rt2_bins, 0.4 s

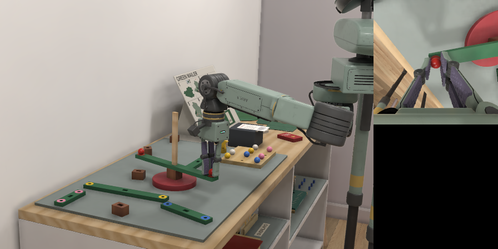R 586 133 93, 0 0 -100, 66 -75 -1, 19. Base. Camera 542 1618 585, 8 -97 -24, -100 -9 2

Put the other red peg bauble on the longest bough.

0 128 128 128 126 128 128 193 128 128 128
